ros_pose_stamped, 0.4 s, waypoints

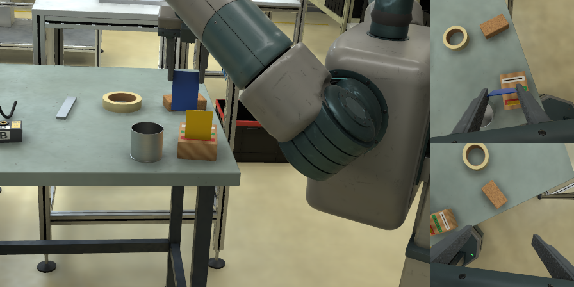R 549 -470 261, 0 0 -100, 0 -100 0, 128. L 509 -179 181, 16 -33 -93, -90 -44 0, 59. Camera -125 1067 634, 37 -84 -40, -90 -43 8
right_pose: {position: {x: 0.5491, y: -0.4702, z: 0.2606}, orientation: {x: -1.000, y: 0.000, z: 0.001, w: 0.002}}
right_gripper: {position: 0.1280}
left_pose: {position: {x: 0.5086, y: -0.1793, z: 0.1814}, orientation: {x: 0.833, y: -0.522, z: 0.157, w: 0.097}}
left_gripper: {position: 0.0587}

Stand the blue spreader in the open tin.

right_pose: {position: {x: 0.5493, y: -0.4699, z: 0.2605}, orientation: {x: -1.000, y: 0.000, z: 0.001, w: 0.000}}
left_pose: {position: {x: 0.5407, y: -0.0644, z: 0.1683}, orientation: {x: 0.808, y: -0.507, z: 0.255, w: 0.158}}
left_gripper: {position: 0.0489}
